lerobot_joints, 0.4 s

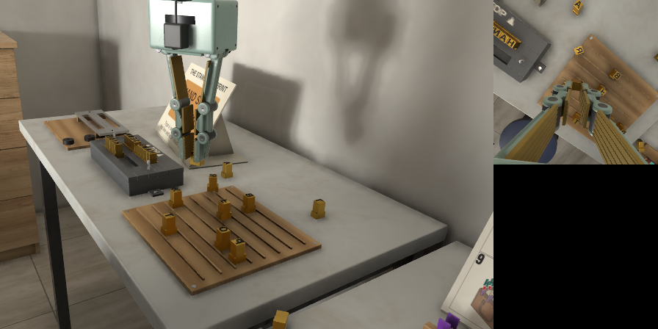R joints -10 43 102 -2 34 -19, 800 129 115, 1 -2 -100, 51 -86 2, 15. Torso joints 148. Camera 450 -512 369, 55 75 -36, 82 -57 6
{"j1.pos": -9.9, "j2.pos": 42.9, "j3.pos": 102.5, "j4.pos": -1.7, "j5.pos": 34.4, "j6.pos": -19.4, "grip.pos": 9, "t1.pos": 148.3}

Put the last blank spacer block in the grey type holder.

{"j1.pos": -18.0, "j2.pos": 42.6, "j3.pos": 102.7, "j4.pos": 0.0, "j5.pos": 34.5, "j6.pos": -44.7, "grip.pos": 0, "t1.pos": 148.4}
